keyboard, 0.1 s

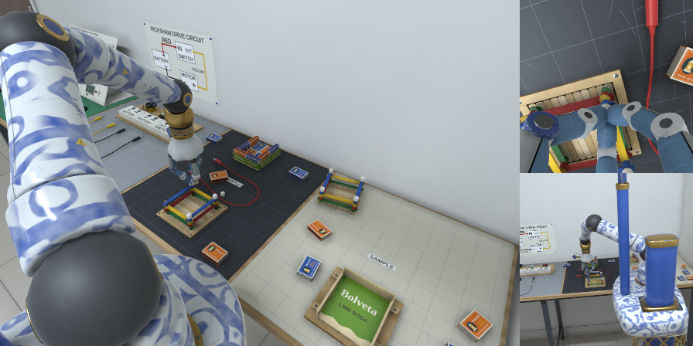R -196 549 684, 0 100 0, 99 0 10, 0, tips 0 -7 144, 7 5 145, -7 4 144. Base. Camera 614, 0 61 79, 100 0 0

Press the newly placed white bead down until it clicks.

> f2 z10 thumb 0 2 -2 index -2 -1 -2 middle 3 -2 -2
